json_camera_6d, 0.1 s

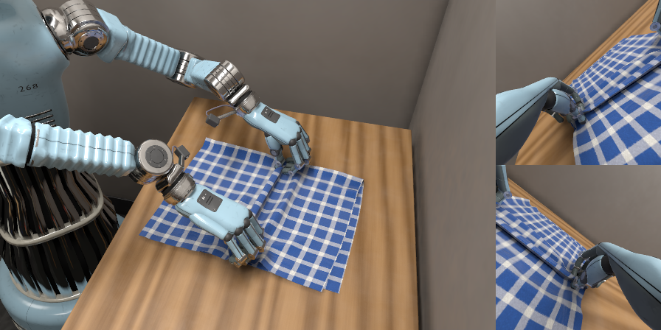R -16 159 914, 2 75 67, 93 23 -28, 0, tips 16 75 127, 26 91 127, 7 93 127, -11 90 123, -28 93 106. L 87 4 1091, -2 74 67, -92 -27 28, 0, tips 17 -75 126, 24 -92 127, 6 -92 126, -11 -90 123, -28 -93 106. Camera 752, 2 -74 -67
{"right": {"position": [-0.016, 0.159, 0.914], "rotation": [0.364, -0.624, 0.692, 0.931, 0.232, -0.282], "gripper": 0.000, "thumb": [0.016, 0.075, 0.127], "index": [0.026, 0.091, 0.127], "middle": [0.007, 0.093, 0.127], "ring": [-0.011, 0.090, 0.123], "little": [-0.028, 0.093, 0.106]}, "left": {"position": [0.087, 0.004, 1.091], "rotation": [-0.391, 0.615, -0.685, -0.920, -0.274, 0.279], "gripper": 0.000, "thumb": [0.017, -0.075, 0.126], "index": [0.024, -0.092, 0.127], "middle": [0.006, -0.092, 0.126], "ring": [-0.011, -0.090, 0.123], "little": [-0.028, -0.093, 0.106]}}

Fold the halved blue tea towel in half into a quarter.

{"right": {"position": [-0.021, 0.165, 0.921], "rotation": [0.364, -0.624, 0.692, 0.931, 0.236, -0.278], "gripper": 0.000, "thumb": [0.018, 0.092, 0.120], "index": [0.022, 0.081, 0.124], "middle": [0.006, 0.088, 0.125], "ring": [-0.011, 0.090, 0.122], "little": [-0.028, 0.094, 0.106]}, "left": {"position": [0.087, 0.006, 1.094], "rotation": [-0.389, 0.615, -0.686, -0.921, -0.276, 0.275], "gripper": 0.000, "thumb": [0.018, -0.088, 0.122], "index": [0.022, -0.083, 0.123], "middle": [0.006, -0.087, 0.125], "ring": [-0.011, -0.091, 0.123], "little": [-0.027, -0.093, 0.106]}}
